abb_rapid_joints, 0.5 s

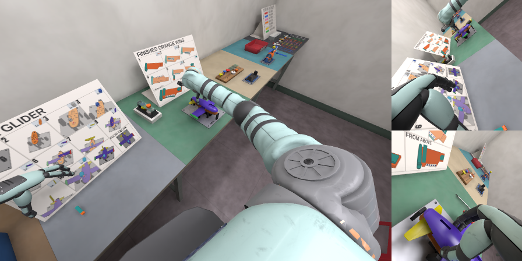R joints 55 43 -32 57 57 -111 118, 604 -445 871, -8 0 -100, 31 -95 -2, 40, tips 13 13 104, 17 66 105, 4 66 105. L joints 30 60 -19 131 95 -89 32, 400 191 967, 0 0 -100, -64 77 0, 81, tips 13 14 101, 18 -93 102, 3 -94 103. Torso joints 261. Base. Head -34 46. Camera 115 -45 1382, 50 -39 -78, -55 -83 6
T_ROB_R: MoveAbsJ [54.8,43.2,-32.0,57.2,57.2,-111.4,118.1], vmax, fine, tool0;
T_ROB_R: g_MoveTo 39.9;
T_ROB_R: Set_thumb [13.0,13.4,104.4];
T_ROB_R: Set_index [17.4,65.6,105.4];
T_ROB_R: Set_middle [3.6,66.3,104.9];
T_ROB_L: MoveAbsJ [29.7,60.3,-18.5,130.8,95.4,-88.6,32.3], vmax, fine, tool0;
T_ROB_L: g_MoveTo 80.6;
T_ROB_L: Set_thumb [12.6,14.4,101.1];
T_ROB_L: Set_index [17.7,-93.3,102.2];
T_ROB_L: Set_middle [3.4,-93.8,103.3];
Set_torso [260.9];
Set_base [0.0,0.0,0.0];
Set_head [-33.8,46.0];

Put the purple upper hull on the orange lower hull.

T_ROB_R: MoveAbsJ [54.6,43.2,-32.1,57.0,57.0,-110.7,117.8], vmax, fine, tool0;
T_ROB_R: g_MoveTo 25.0;
T_ROB_R: Set_thumb [13.2,20.7,103.3];
T_ROB_R: Set_index [17.3,59.5,105.4];
T_ROB_R: Set_middle [4.1,62.3,104.1];
T_ROB_L: Set_thumb [12.2,15.3,101.4];
T_ROB_L: Set_index [17.7,-93.9,102.5];
T_ROB_L: Set_middle [3.5,-93.7,103.5];
Set_base [0.0,-0.1,0.0];
